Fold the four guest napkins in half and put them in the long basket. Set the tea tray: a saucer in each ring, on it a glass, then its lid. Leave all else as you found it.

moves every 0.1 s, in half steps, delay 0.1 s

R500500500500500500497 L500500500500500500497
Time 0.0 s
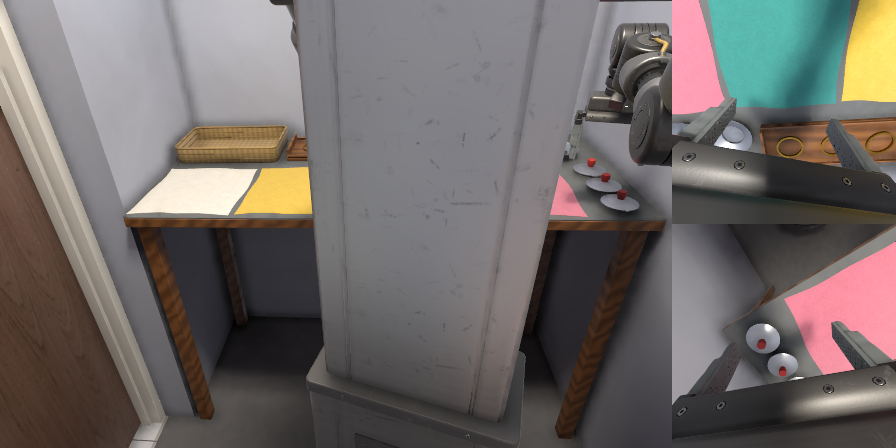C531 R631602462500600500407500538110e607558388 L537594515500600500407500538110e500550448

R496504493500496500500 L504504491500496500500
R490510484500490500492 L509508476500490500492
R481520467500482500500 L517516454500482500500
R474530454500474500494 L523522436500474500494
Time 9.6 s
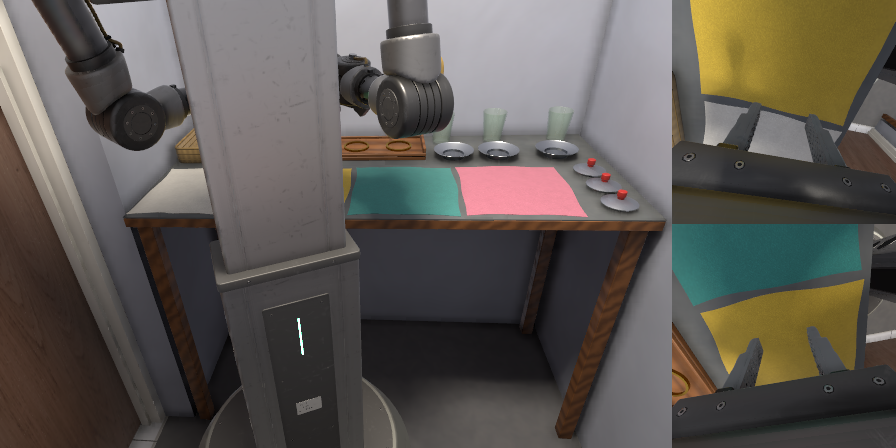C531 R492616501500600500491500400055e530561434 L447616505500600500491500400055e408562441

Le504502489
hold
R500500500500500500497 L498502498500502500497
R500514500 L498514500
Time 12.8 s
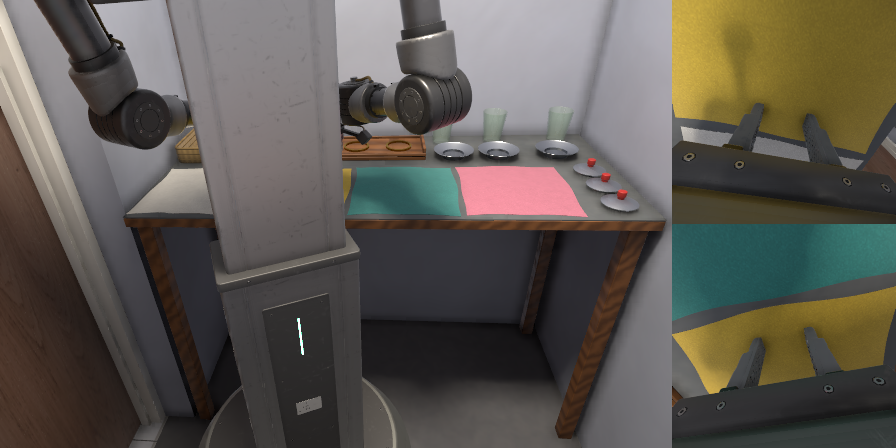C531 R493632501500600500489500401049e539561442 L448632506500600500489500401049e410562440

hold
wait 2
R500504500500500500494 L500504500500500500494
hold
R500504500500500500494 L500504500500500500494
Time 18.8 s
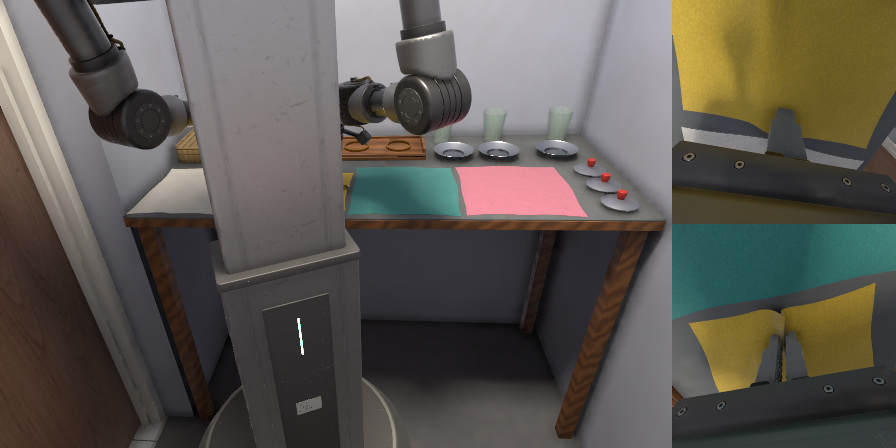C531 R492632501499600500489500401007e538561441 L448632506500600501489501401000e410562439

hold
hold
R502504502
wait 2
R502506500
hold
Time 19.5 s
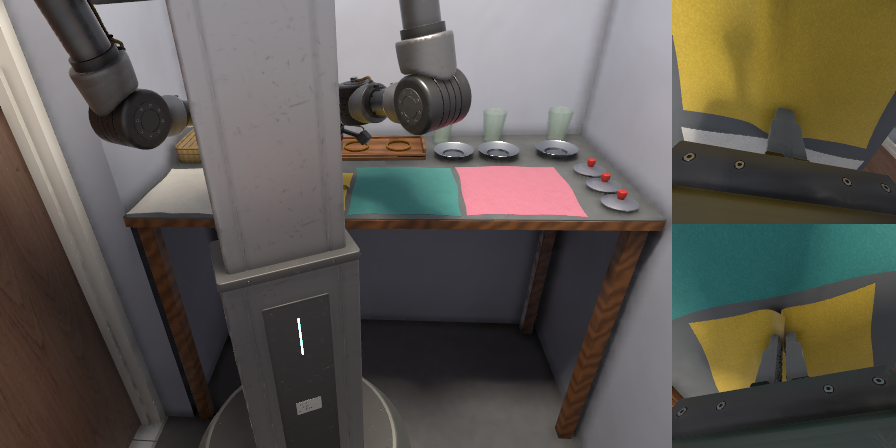C531 R492632501499600500489500401007e538561441 L448632506500600501489501401000e410562440

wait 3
R502504502
hold
hold
R502506500
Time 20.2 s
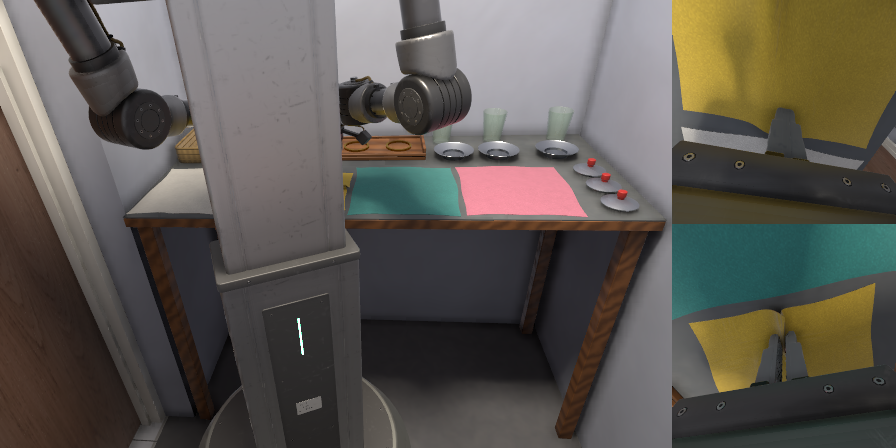C531 R492632501499600500489500401007e538561441 L448632506500600501489501401000e410562439

hold
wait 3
R502504502
hold
hold
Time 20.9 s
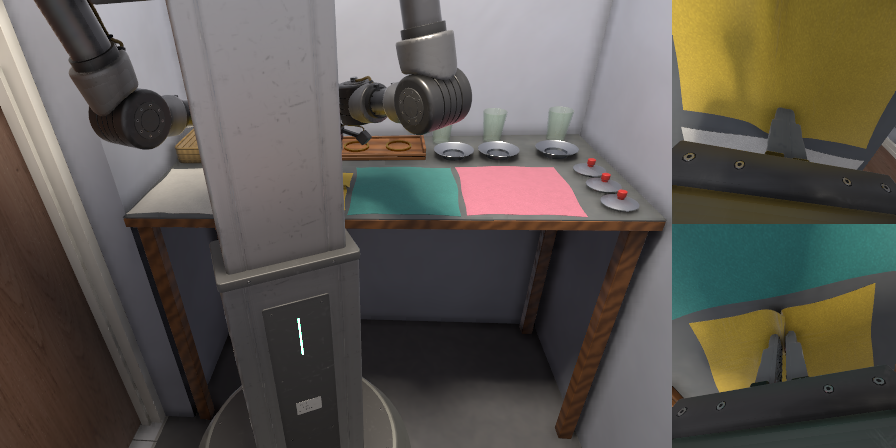C531 R492632501499600500489500401007e538561441 L448632506500600501489501401000e410562439

R502506500
hold
hold
hold
hold
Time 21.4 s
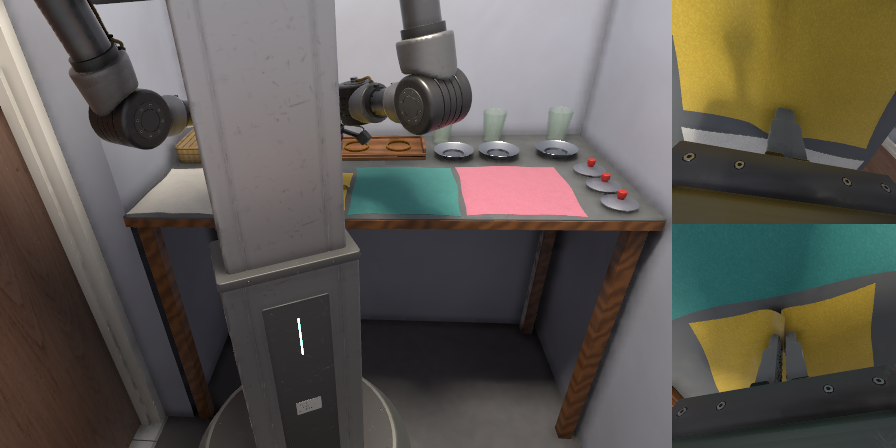C531 R492632501499600500489500401007e539561442 L448632506500600501489501401000e410562439

R502504502
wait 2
L500494498
L498488498498500500515
L500482498
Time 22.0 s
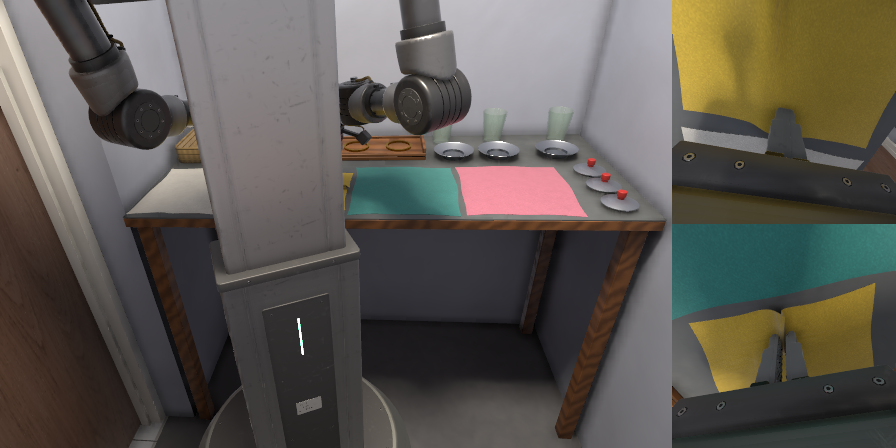C531 R492632501499600500489500401007e538561441 L448631506500600500489500401000e410562439

L500482498498500500540
L500484500
L500488500500500500540
L500494500500500500528
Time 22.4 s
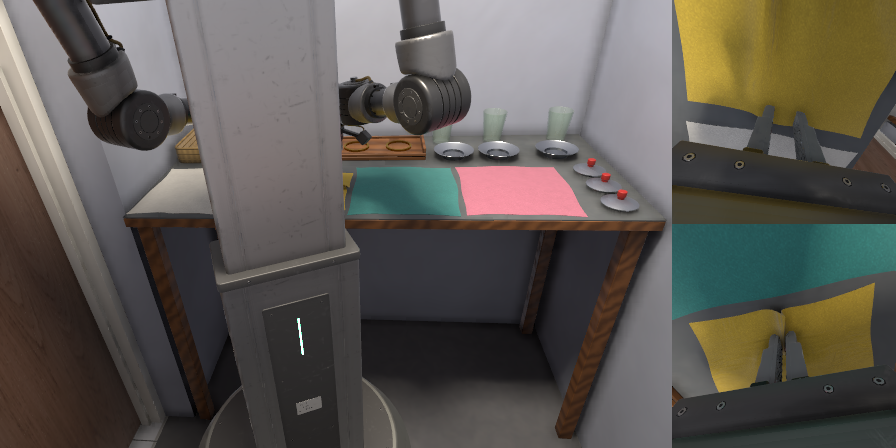C531 R492632501499600500489500401007e538561441 L448628506500600500489500401032e410562439

hold
hold
L500502502
L500506502
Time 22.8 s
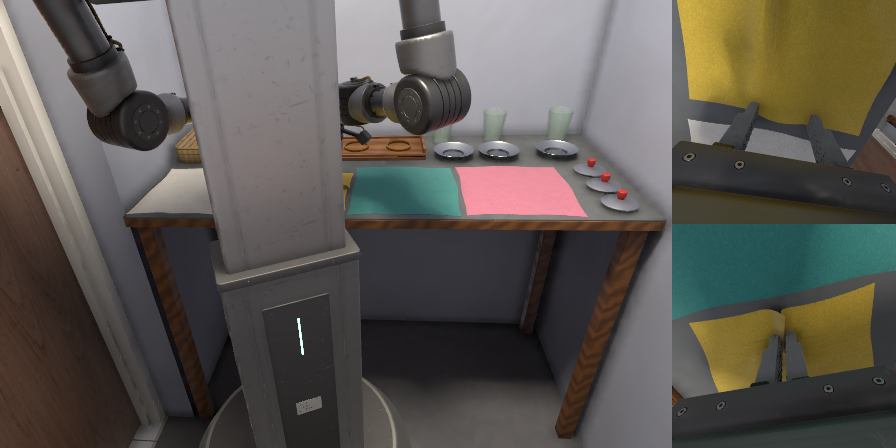C531 R492632501499600500489500401007e538561441 L448628506500600500489500401060e410562439

L500512502
L500516500
L500518500
L500516500
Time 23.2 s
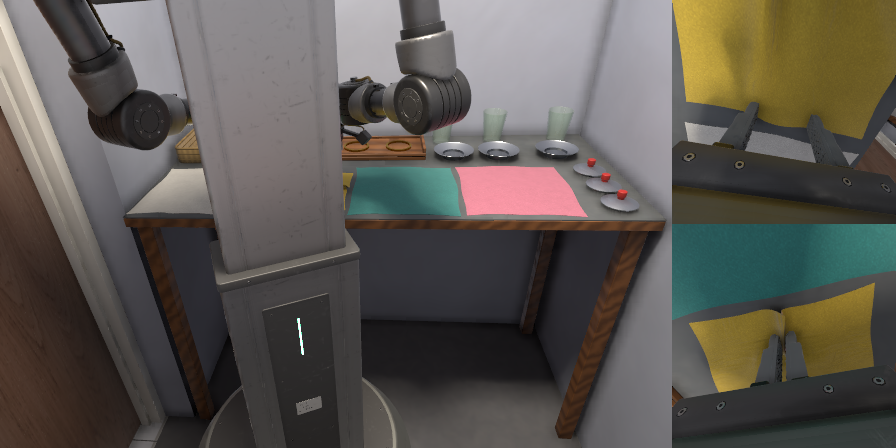C531 R492632501499600500489500401007e538561441 L448630506500600499489499401060e410562439

L500512502
hold
hold
hold
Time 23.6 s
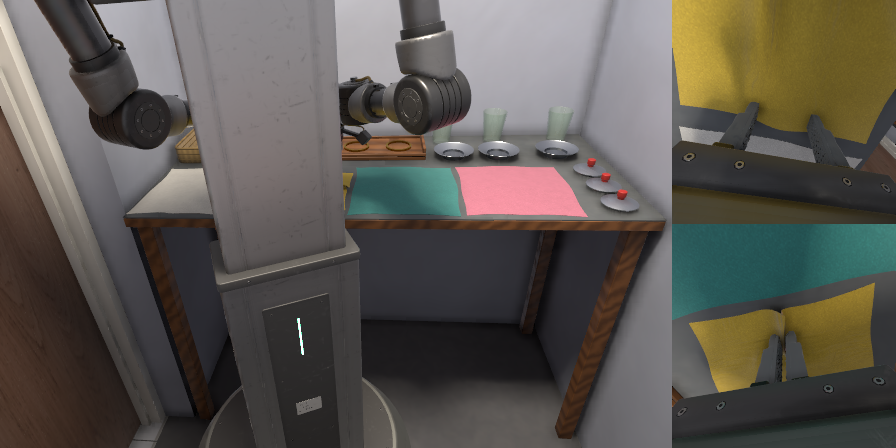C531 R492632501499600500489500401007e538561441 L448632506500600500489500401060e411562439

hold
hold
L500504500
L500506500
L500508500
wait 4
L500506500
hold
hold
L500506500498500500494
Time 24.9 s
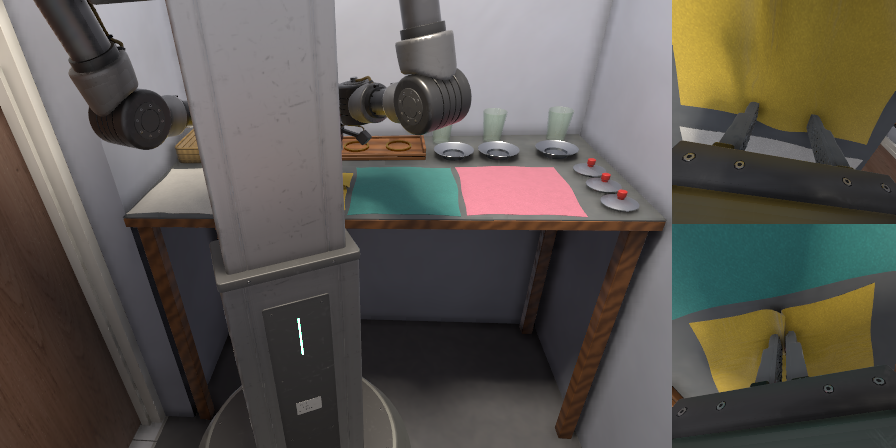C531 R492632501499600500489500401007e538561441 L448632506500600500489500401060e411562439

hold
hold
hold
L500506498498500500497
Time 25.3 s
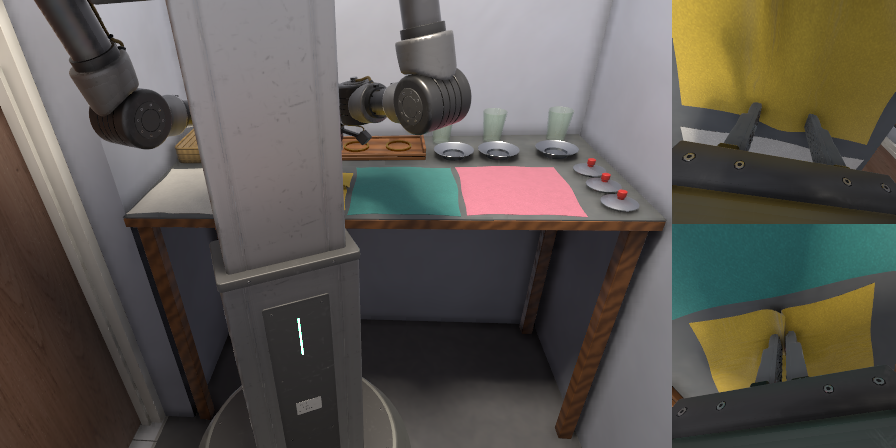C531 R492632501499600500489500401007e538561441 L448632506500600500489500401054e411562440

hold
L500508498
hold
L499508496498500500494
L499506496
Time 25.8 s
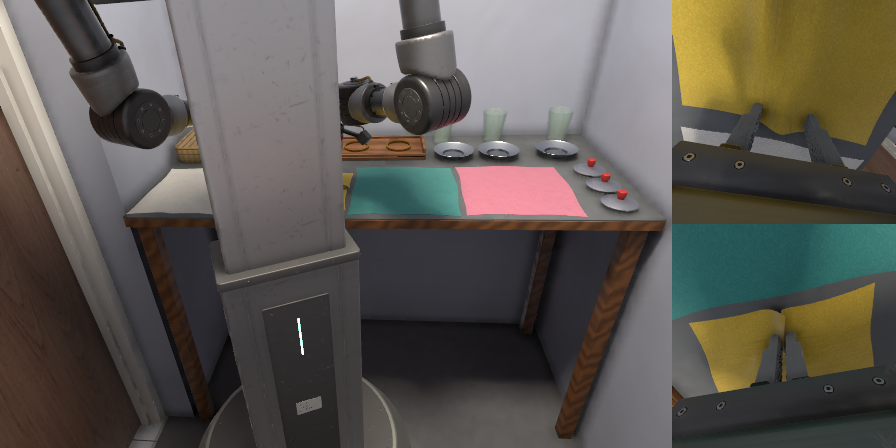C531 R492632501499600500489500401007e538561441 L448632506500600500489500401052e411562440

hold
hold
L500508498498500500496
hold
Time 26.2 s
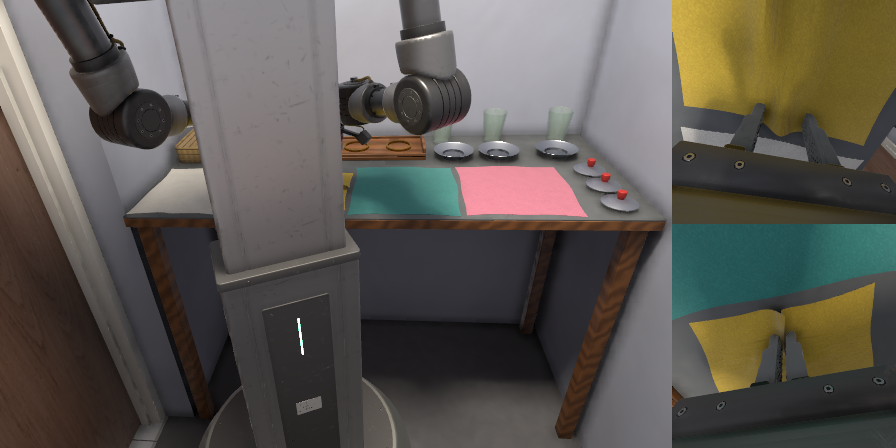C531 R492632501499600500489500401007e538561441 L448632506500600500489500401044e411562440

hold
hold
L499506496498500500494
hold
hold
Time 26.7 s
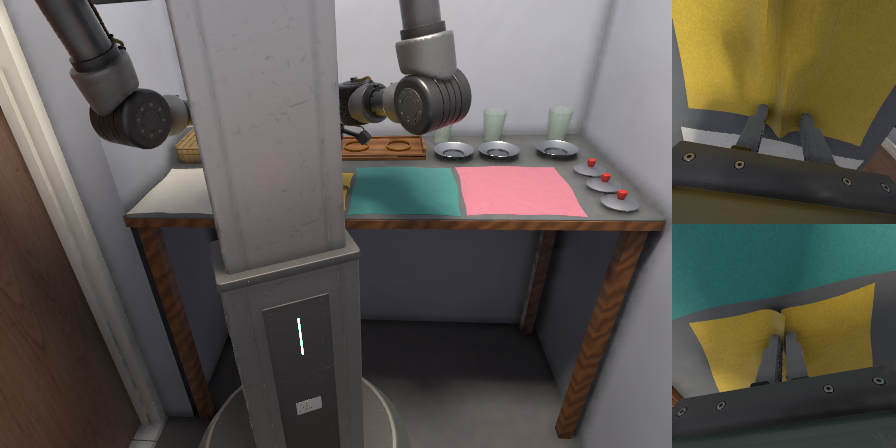C531 R492632501499600500489500401007e538561441 L448632506500600500489500401039e411562440

L499508496
L499508496498500500496
hold
hold
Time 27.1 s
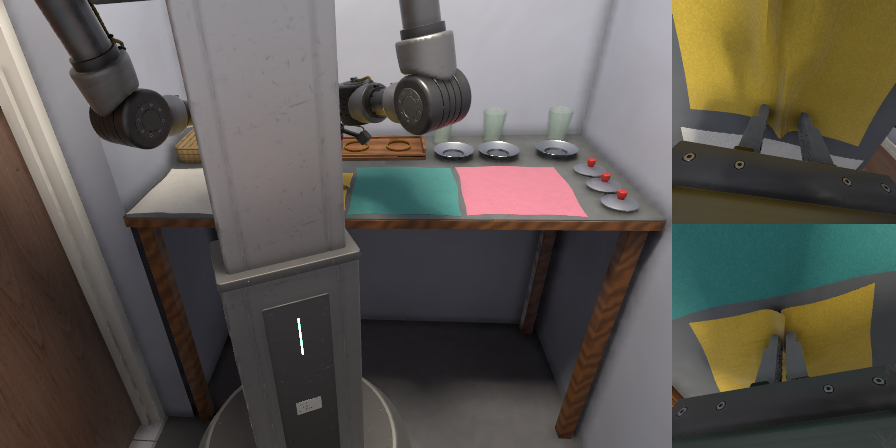C531 R492632501499600500489500401007e538561441 L448632506500600500489500401036e411562440

hold
L499506496498500502494
hold
L500508498
hold
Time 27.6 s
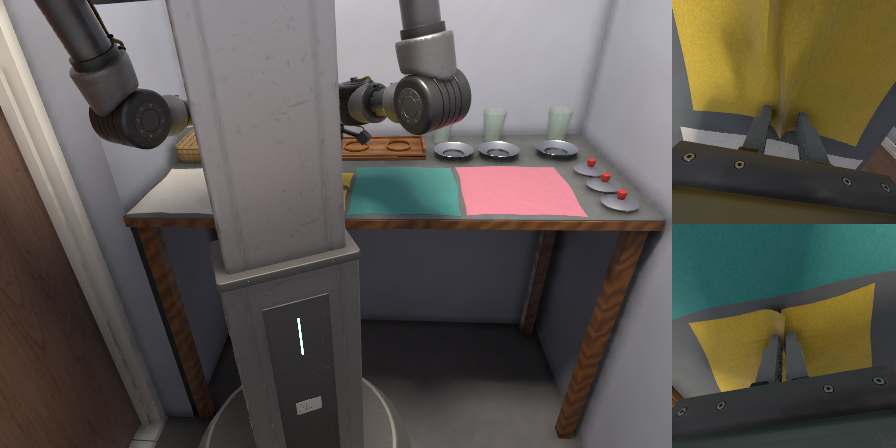C531 R492632501499600500489500401007e538561441 L448632506500600500489500401030e411562440

L500508498498500500497
L500506498498500500497
hold
hold
hold
